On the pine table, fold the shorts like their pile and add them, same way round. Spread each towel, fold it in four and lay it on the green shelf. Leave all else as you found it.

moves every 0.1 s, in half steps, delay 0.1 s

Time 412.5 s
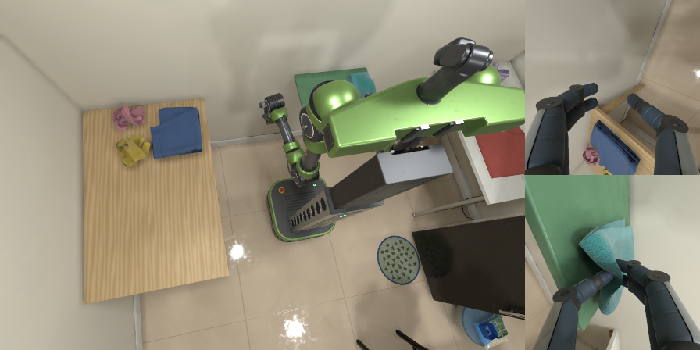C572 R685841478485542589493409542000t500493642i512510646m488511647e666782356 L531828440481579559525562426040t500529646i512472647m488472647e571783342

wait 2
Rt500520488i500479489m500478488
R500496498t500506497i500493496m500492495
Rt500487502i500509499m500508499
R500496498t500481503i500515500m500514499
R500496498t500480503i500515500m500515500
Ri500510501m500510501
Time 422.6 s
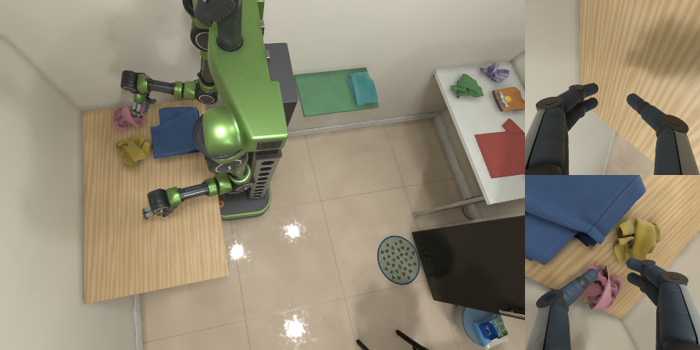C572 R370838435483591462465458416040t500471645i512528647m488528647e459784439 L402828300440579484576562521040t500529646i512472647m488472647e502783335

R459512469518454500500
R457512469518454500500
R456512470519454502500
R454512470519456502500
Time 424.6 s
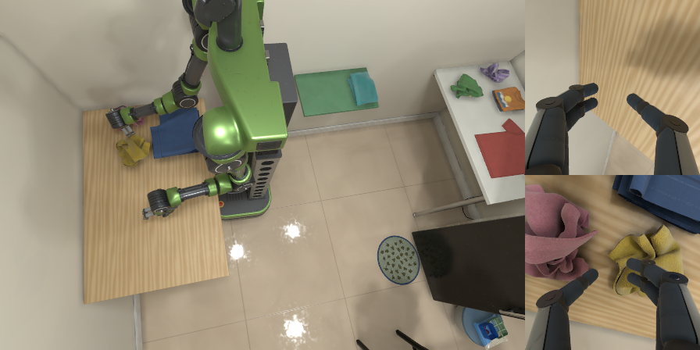C572 R347856420501600500559500420040t500471645i512528647m488528647e437778429 L402828300440579484576562521040t500529646i512472647m488472647e503783335

R505512503500498500500i500499500m500499500
R508526506500496500500t500504499i500496499m500496499
R510542508500494500500t500502500i500498500m500498500
R513548509500492500500t500505499i500496499m500496499
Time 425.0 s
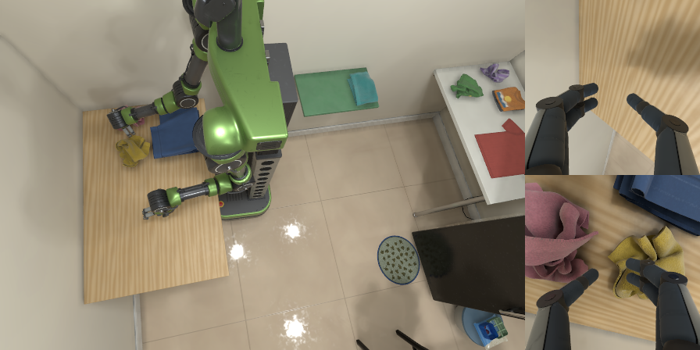C572 R347858420500600500561500421036t500473645i512526646m488526646e437778429 L402828300440579484576562521040t500529646i512472647m488472647e503783335

R510552508500492500500t500500501i500501500m500500501
R508554506500492500500i500501500m500501500
R505554503
R504552501500496502500t500499500
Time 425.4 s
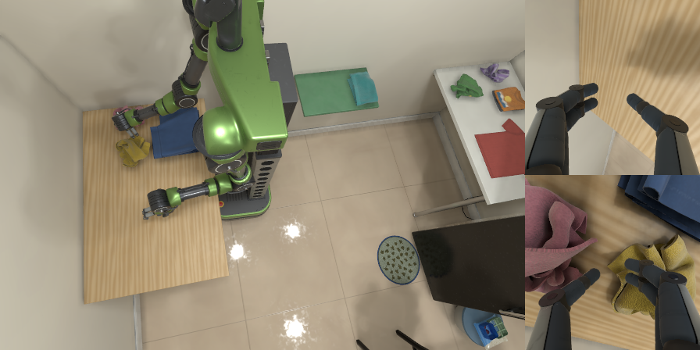C572 R349867421501600500564500423035t500473646i512525646m488526647e437777429 L402828300440579484576562521040t500529646i512472647m488472647e502783335

R502550500
R504546501
R502530500
hold
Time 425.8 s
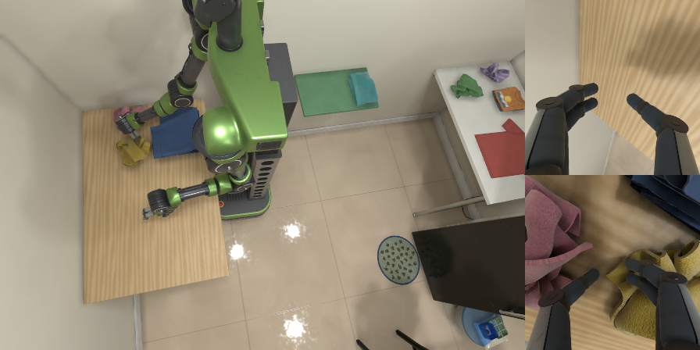C572 R349875421500600500565500424036t500473646i512526646m488526646e432775428 L402828300440579484576562521040t500529646i512472647m488472647e502783335

hold
hold
R502504501500500500500i500501501
hold
Rm500501501
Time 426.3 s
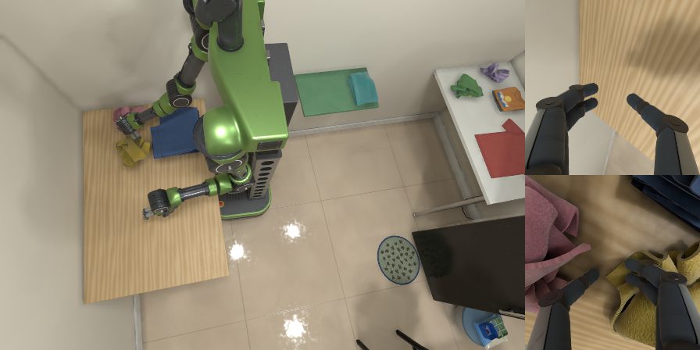C572 R349876421500600500565500424036t500473646i512525646m488526646e431775428 L402828300440579484576562521040t500529646i512472647m488472647e502783335

Rt500505500i500496501m500496501
hold
Rt500505500i500496500
Rt500505500i500495500m500495500
Rt500505500i500495500m500495500
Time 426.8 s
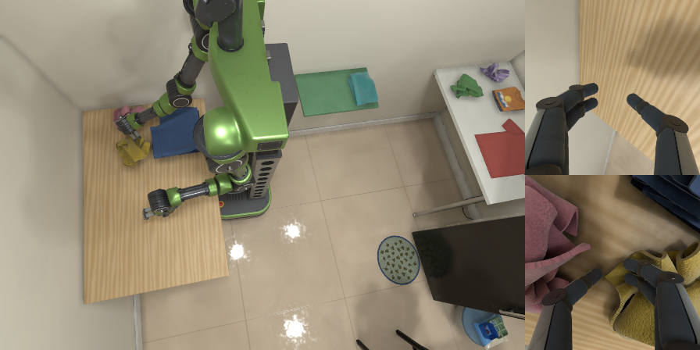C572 R349876421500600500565499424029t500477646i512523647m488524647e431775428 L402828300440579484576562521040t500529646i512472647m488472647e502783335

Rt500505500i500495500m500495500
Rt500505500i500495500m500495500
Rt500505500i500495500m500496500
Rt500505500m500496500
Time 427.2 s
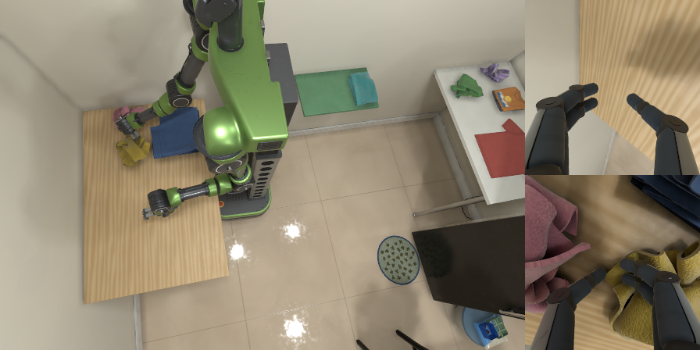C572 R349876421500600500565499424019t500483646i512518646m488519646e431775428 L402828300440579484576562521040t500529646i512472647m488472647e502783335

Rt500505500i500496500m500496500
Rt500505500i500496501m500496501
Rt500505500m500496501
Rt500506500i500496501m500496501
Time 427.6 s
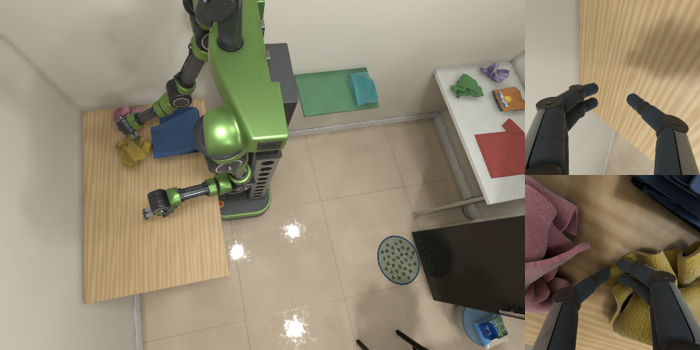C572 R349876421500600500565500424009t500489646i512514646m488516646e431775428 L402828300440579484576562521040t500529646i512472647m488472647e502783335

Rt500506500i500495500m500495500
Rt500506500i500494500m500494500
Rt500505500i500494500m500494500
Ri500495500m500495500
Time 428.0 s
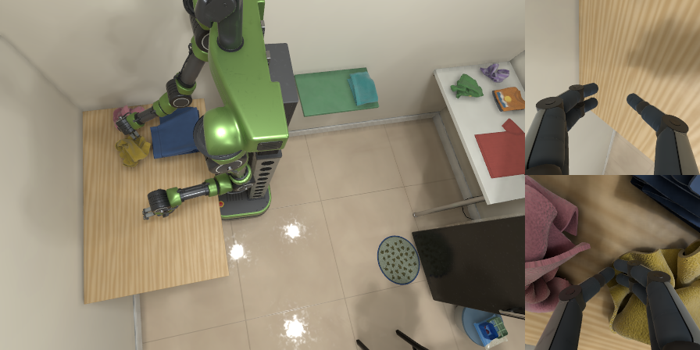C572 R349876421500600500565500424000t500495646i512510647m488511647e431775428 L402828300440579484576562521040t500529646i512472647m488472647e502783335

Ri500494500m500495500
Rt500502499i500494500m500495500
Ri500494500m500494500
Ri500498499m500494500
Rt500508496i500494497m500495497
Rt500520488i500484492m500486492
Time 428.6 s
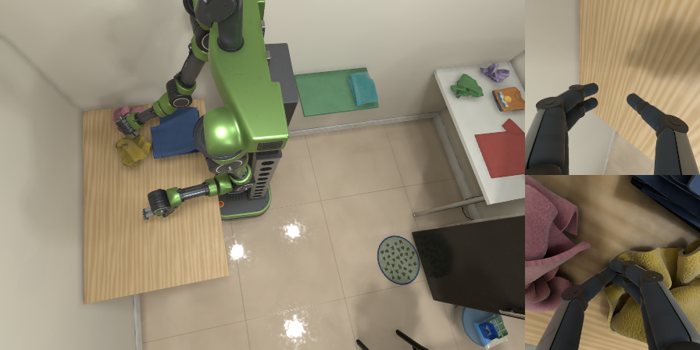C572 R349876421500600500565500424000t500496647i512505648m488506648e431775428 L402828300440579484576562521040t500529646i512472647m488472647e502783335

Rt500530480i500476487m500478487
Rt500531477i500474485m500476486
Rt500529479
Rt500525482m500479488
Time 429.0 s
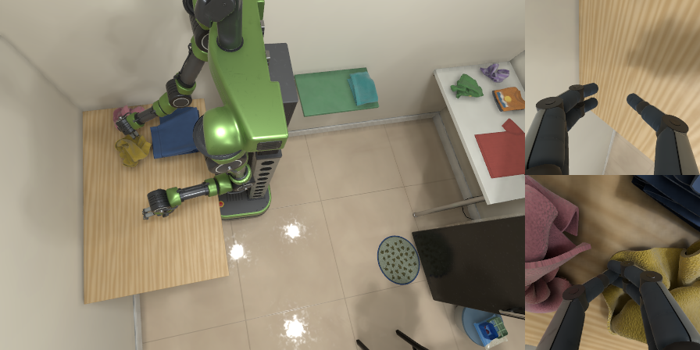C572 R349876421500600500565500424000t500503643i512500645m488501645e431775428 L402828300440579484576562521040t500529646i512472647m488472647e502783335

Rt500520486i500484490m500484491
Rt500517487
hold
hold
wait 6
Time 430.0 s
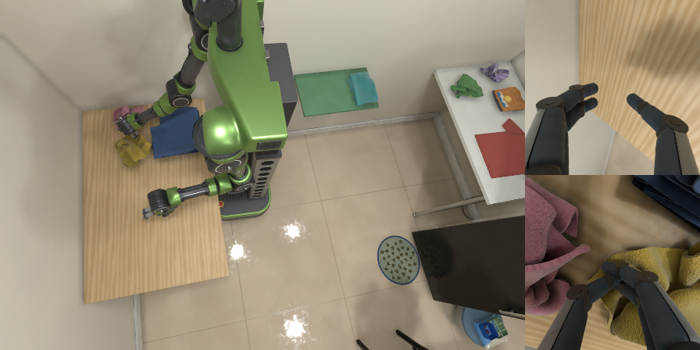C572 R349876421500600500565500424000t500509639i512494642m488496642e431775428 L402828300440579484576562521040t500529646i512472647m488472647e502783335

hold
R502496501t500513490i500490494m500490494
R502494501t500493500i500507501m500507500
R502490501t500473505i500526504m500522503
R500488500t500468506i500531504m500528504
R502488500
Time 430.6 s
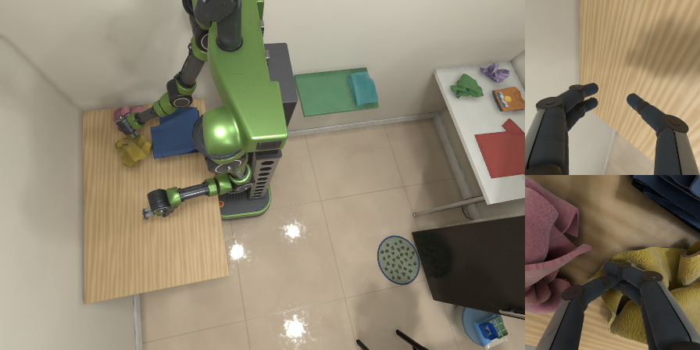C572 R349876421500600500565500424000t500505638i512497641m488498640e431775428 L402828300440579484576562521040t500529646i512472647m488472647e503783335

R502488500
R502488500t500483502i500514502m500515502
R502488501i500507501
R502488501
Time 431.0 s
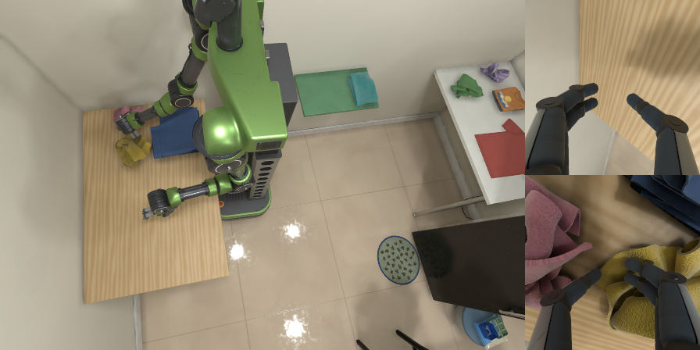C572 R349874421500600500565500424032t500476645i512525646m488524646e433776428 L402828300440579484576562521040t500529646i512472647m488472647e503783335

R502488501
R502488501
R500488500
R502490500
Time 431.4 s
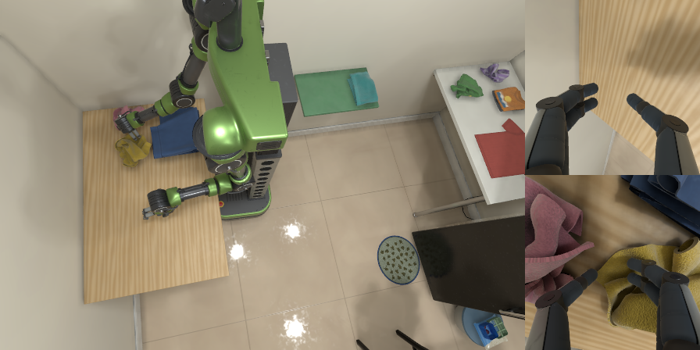C572 R349872421500600500565500424042t500470645i512529647m488529646e434776429 L402828300440579484576562521040t500529646i512472647m488472647e502783335

R502490500
hold
hold
R502498501
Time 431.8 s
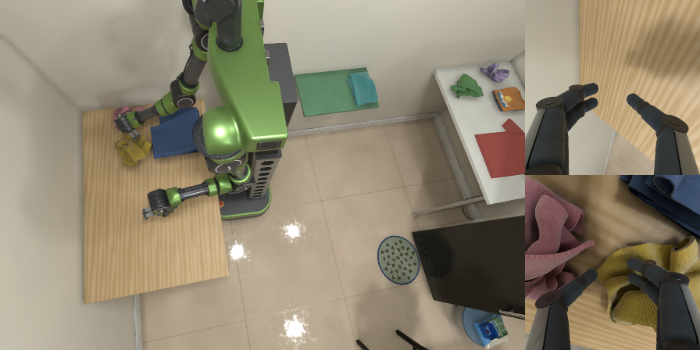C572 R349871421500600500565500424042t500470645i512529647m488529646e435777429 L402828300440579484576562521040t500529646i512472647m488472647e502783335

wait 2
R502502493498490499500t500499500i500501500m500501500
R505506486497478497500
R504510484495474495500
R505516488495476497500
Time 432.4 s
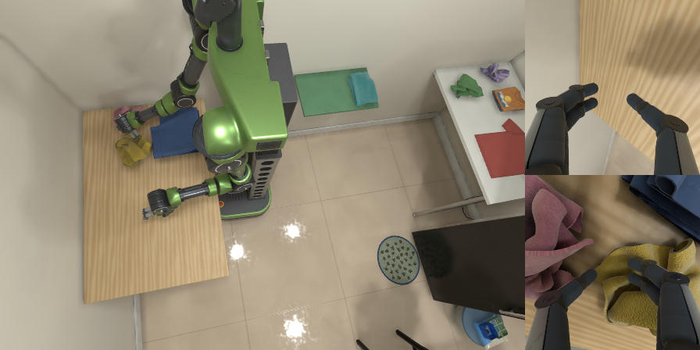C572 R349872420501600499570499428043t500469645i512529647m488529646e435777429 L402828300440579484576562521040t500529646i512472647m488472647e502783335

R502524493498484499500
R503528497
R502522500500496500500
R502512500
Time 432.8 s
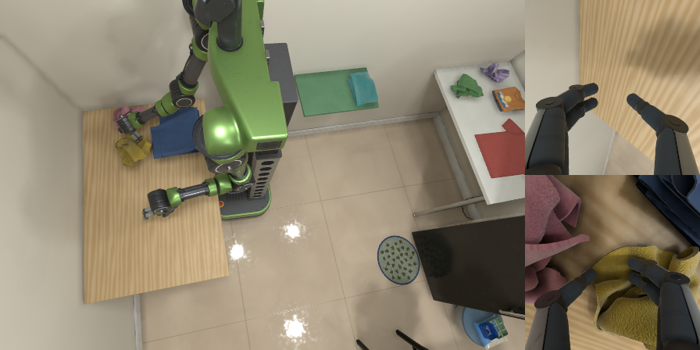C572 R349875419503600498576497435043t500469645i512529647m488529646e434776429 L402828300440579484576562521040t500529646i512472647m488472647e502783335

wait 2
Rt500499501
Rm500501501
Rt500504500i500495500m500496500
Rt500505500
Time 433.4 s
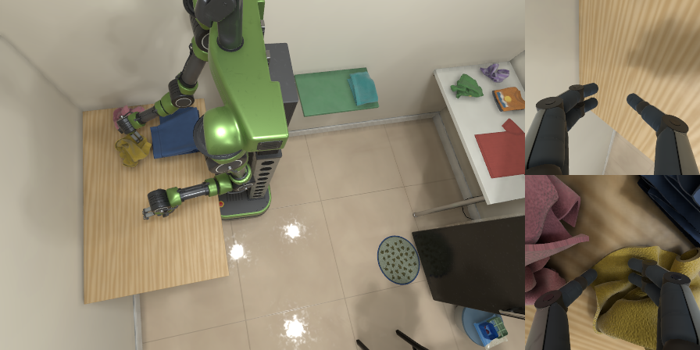C572 R349876419503600498576497435043t500469645i512530647m488530646e433776428 L402828300440579484576562521040t500529646i512472647m488472647e502783335

Ri500495500m500495500
Rt500504500i500495500m500495500
Rt500504500i500495500m500495500
Rt500504500i500495500m500495500
